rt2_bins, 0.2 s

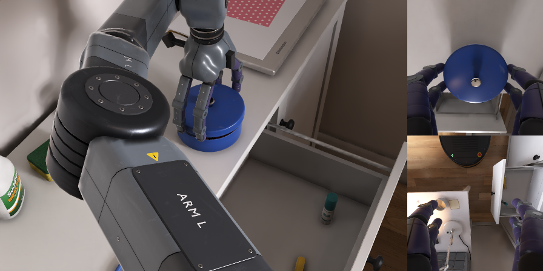R 525 104 1112, 0 0 -100, 0 100 0, 151, tips 22 -87 176, 22 87 176, -22 87 176, -22 -87 176. L 631 655 866, 0 -1 -100, 100 0 0, 127, tips 23 75 178, 22 -71 177, -22 -72 177, -22 75 176. Camera -13 287 1629, 56 34 -75, 49 -87 -2

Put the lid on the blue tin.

0 128 128 128 128 128 128 0 128 128 128 128 128 128 128 128 128 128 128 128 127 131 126 120 128 128 65 128 128 128 128 128 128 128 128 128 128 127 128
